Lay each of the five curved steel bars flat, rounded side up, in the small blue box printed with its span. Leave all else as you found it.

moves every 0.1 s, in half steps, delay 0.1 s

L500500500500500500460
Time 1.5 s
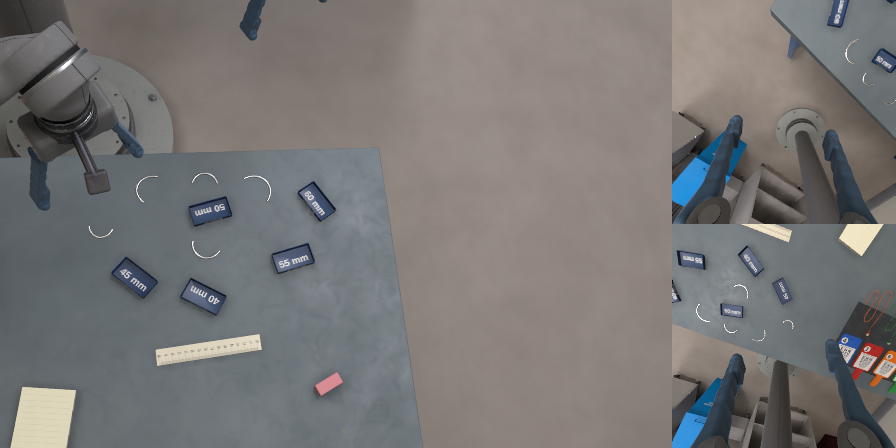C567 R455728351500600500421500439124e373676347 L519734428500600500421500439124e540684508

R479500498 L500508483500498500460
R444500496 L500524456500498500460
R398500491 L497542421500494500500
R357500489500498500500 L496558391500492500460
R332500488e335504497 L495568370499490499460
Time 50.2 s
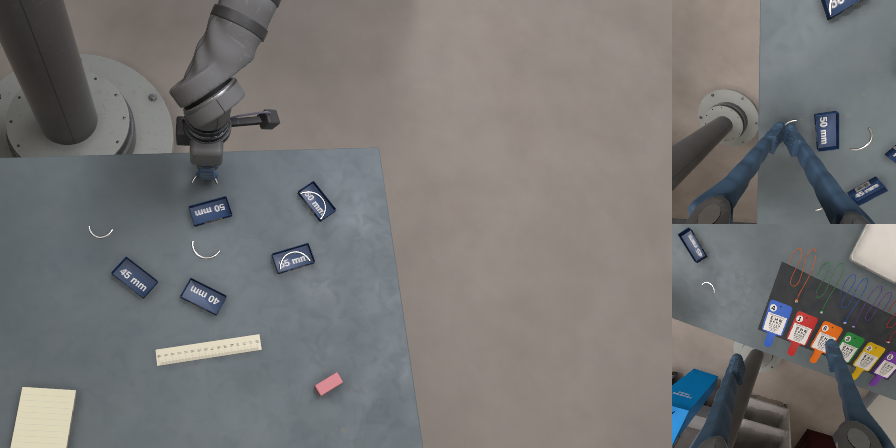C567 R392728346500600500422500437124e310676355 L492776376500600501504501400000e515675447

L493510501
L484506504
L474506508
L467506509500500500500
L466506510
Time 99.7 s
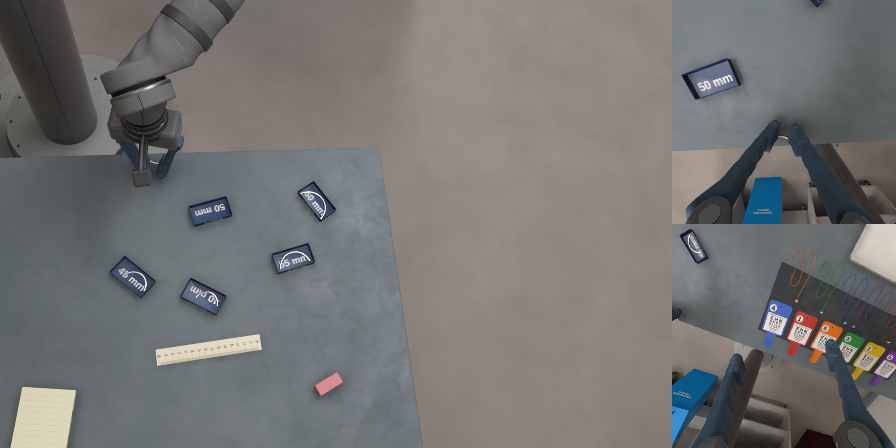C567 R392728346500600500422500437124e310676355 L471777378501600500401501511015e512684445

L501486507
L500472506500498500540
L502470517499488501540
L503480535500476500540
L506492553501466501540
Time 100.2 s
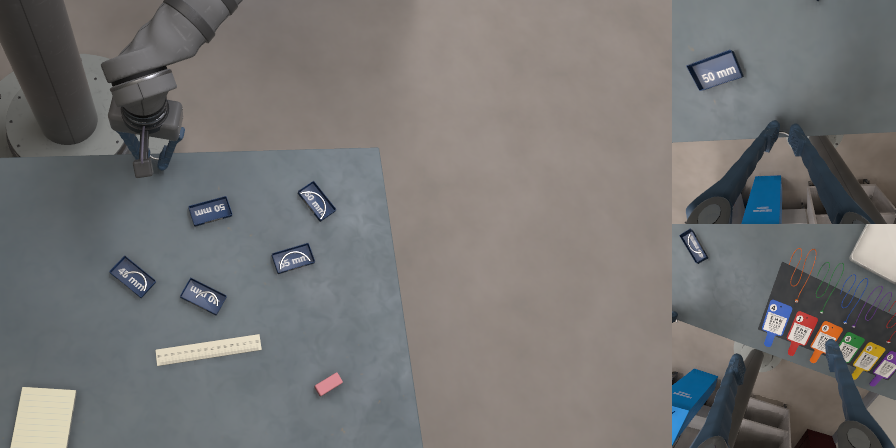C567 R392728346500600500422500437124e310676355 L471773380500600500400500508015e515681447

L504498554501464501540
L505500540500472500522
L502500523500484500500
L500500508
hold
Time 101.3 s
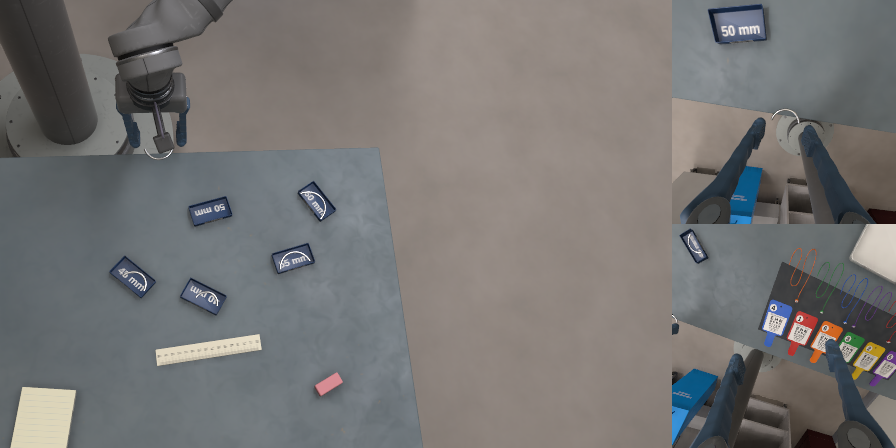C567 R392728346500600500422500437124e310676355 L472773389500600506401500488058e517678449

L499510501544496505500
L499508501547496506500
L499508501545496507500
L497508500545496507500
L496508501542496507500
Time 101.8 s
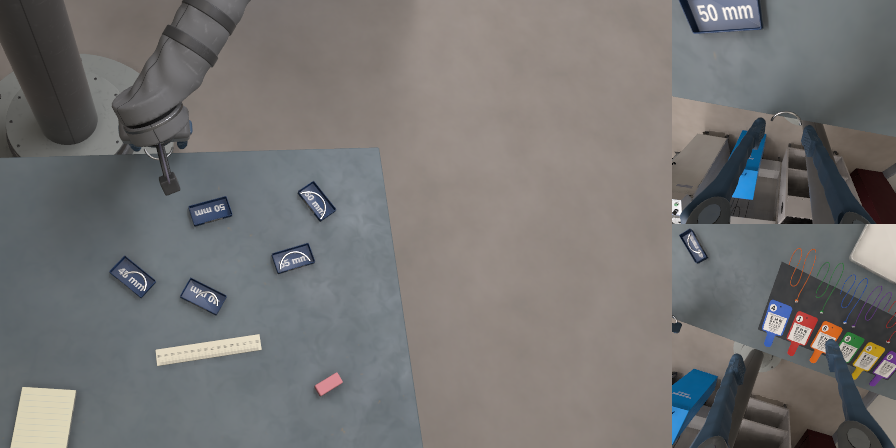C567 R392728346500600500422500437124e310676355 L472775389494593537401500485058e503683437

L497512500531496504500e432546463
L499518501e458542482
L500516500
hold
hold
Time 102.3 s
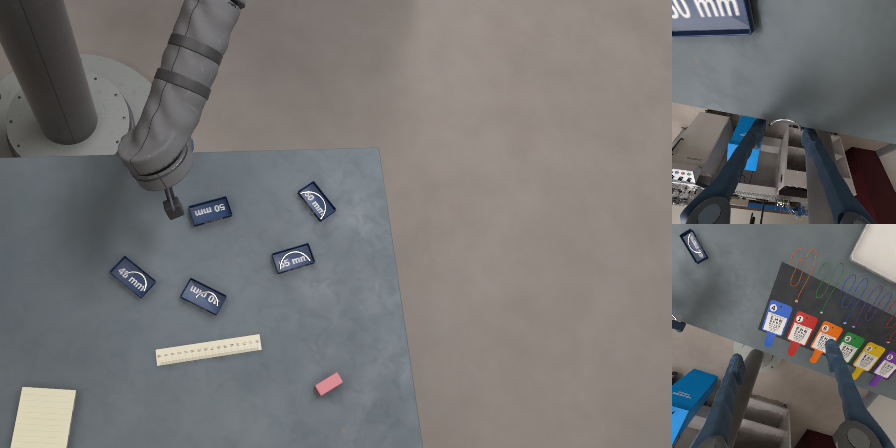C567 R392728346500600500422500437124e310676355 L472778389491586550401500483058e494690432

L500502500
hold
hold
L500500500500500500484
hold
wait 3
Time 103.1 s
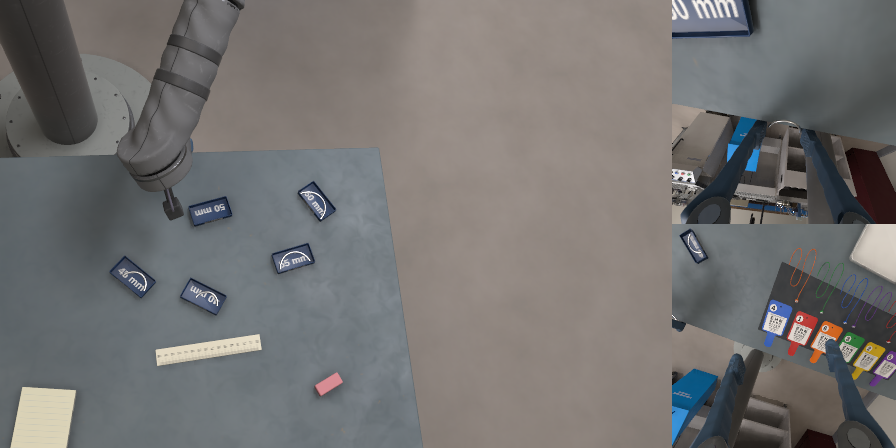C567 R392728346500600500422500437124e310676355 L472778389492586550401500483045e494690432

hold
L500494500
L500482500
L502464496
L502442490
L503442486
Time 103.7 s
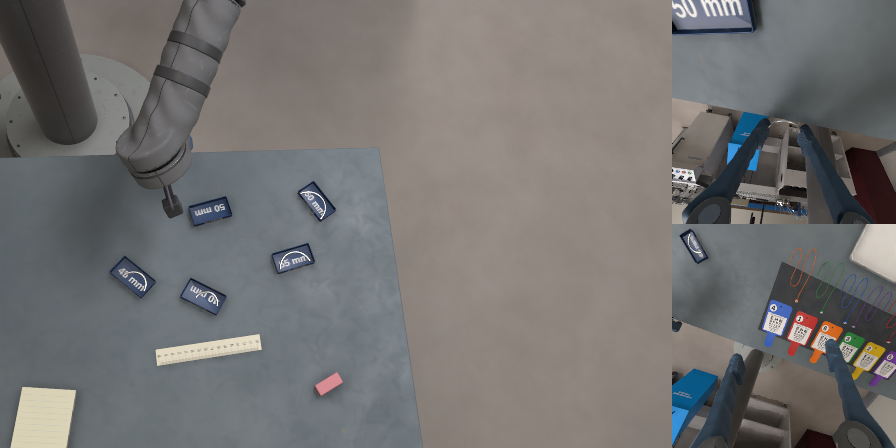C567 R392728346500600500422500437124e310676355 L472773388492587549401500483045e495687432

L500458489
hold
hold
hold
hold
L506498495490516507500
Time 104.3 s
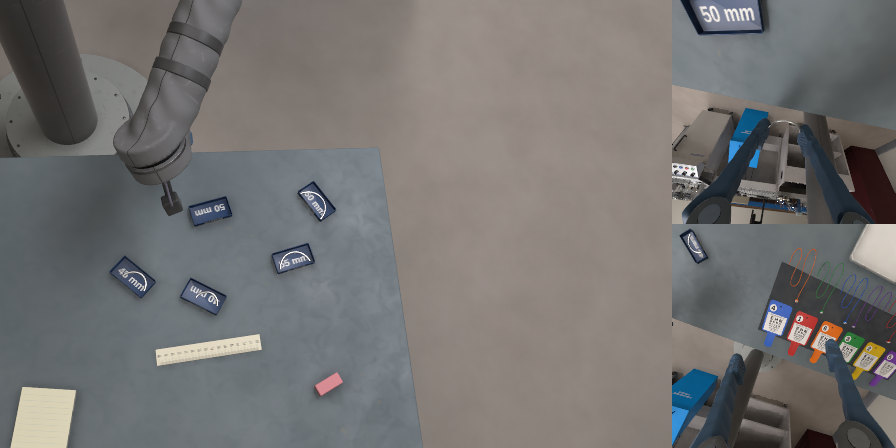C567 R392728346500600500422500437124e310676355 L472768387492587549401500483045e495684432

L512494486478534512500
L519490476467556517500
L522490471458572517500
L526490467454584516500
L528492465454590513500
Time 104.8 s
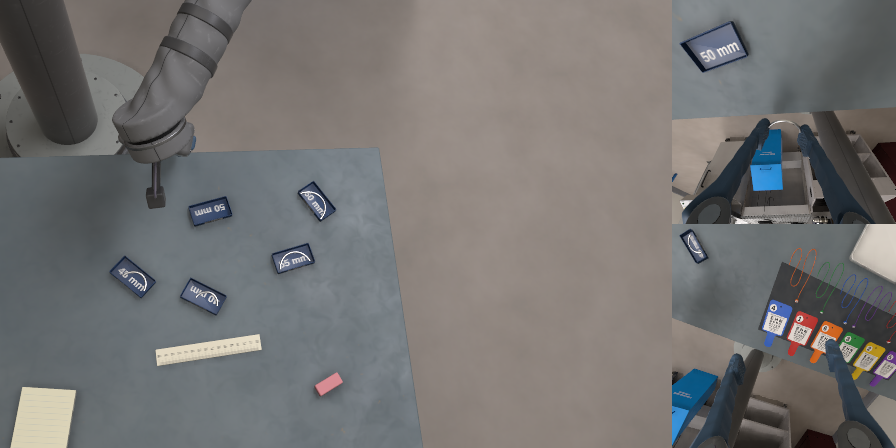C567 R392728346500600500422500437124e310676355 L475767383498595532403491522045e504684438

L528492463456592509500
L528492463456592503500
L526494464458592496500
L526494464459594489500
L526496464461594482500
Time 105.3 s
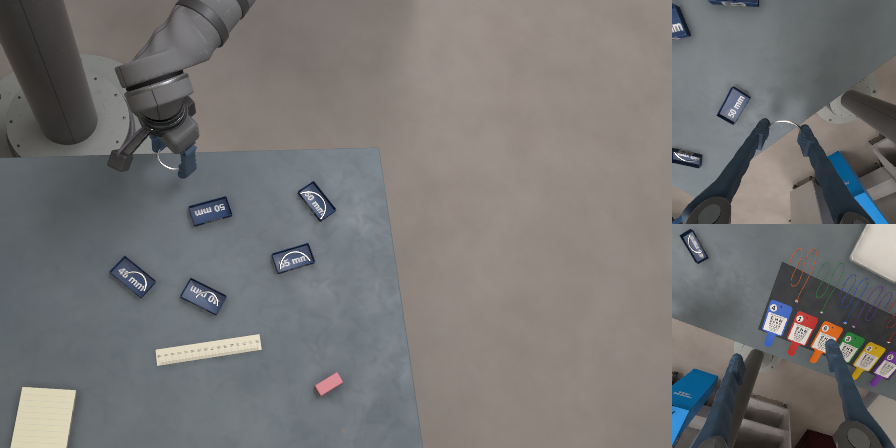C567 R392728346500600500422500437124e310676355 L481765375507600500437505578045e515690449

L529496464463594475500
L528496465466592469500
L526496464466590464500
L526498464469588458500
L528500465470586454500
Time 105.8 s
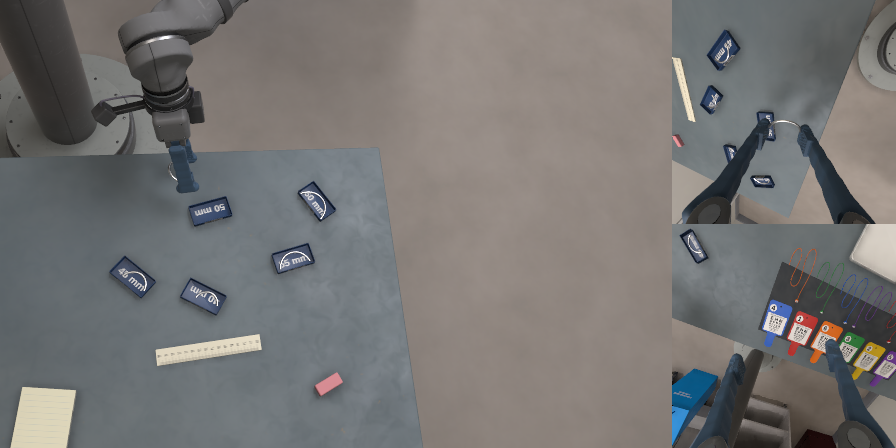C567 R392728346500600500422500437124e310676355 L487765368517593468501533594045e521697459

L528500465472584447500
L526500467473582443500
L525500465475578436500
L526502467476574431500e515506527
L525504465478570427500
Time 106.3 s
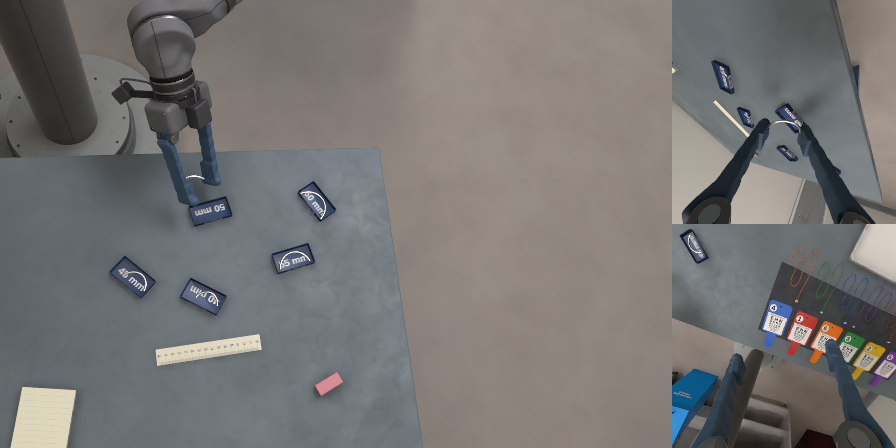C567 R392728346500600500422500437124e310676355 L492765361525576440564533569045e524700466

L525504468478564424500
L522506471481554430500
L518506478485542440500
L510504485490528460500
hold
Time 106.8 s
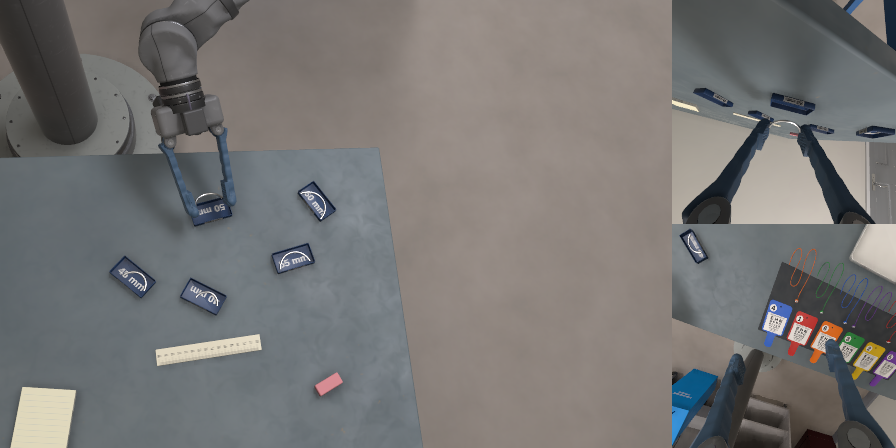C567 R392728346500600500422500437124e310676355 L496766355530555422593503537045e525702468

hold
hold
hold
L501514499
L501528499
L500532500
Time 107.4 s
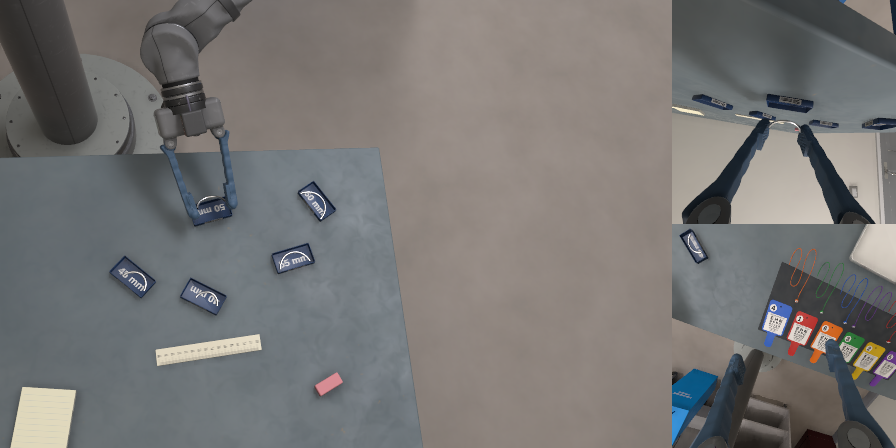C567 R392728346500600500422500437124e310676355 L497767355530553421594500535045e525703468

L500524500
L501514501
hold
hold
hold
